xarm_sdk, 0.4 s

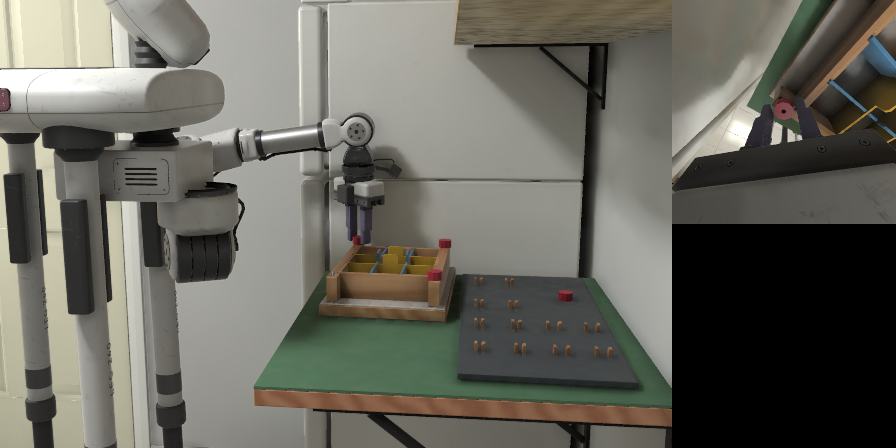R 468 368 969, 0 5 -100, 72 -70 -3, 32. Base. Camera 654 -1289 1303, -14 97 -18, 99 14 -1
arm.set_servo_cartesian([468.0, 367.8, 968.9, -178.0, -2.2, 45.8])
arm.set_gripper_position(250)
base.move(0.0, 0.0, 0.0)

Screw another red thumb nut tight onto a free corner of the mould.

arm.set_servo_cartesian([467.6, 367.5, 969.2, -178.5, -2.7, 57.1])
arm.set_gripper_position(188)
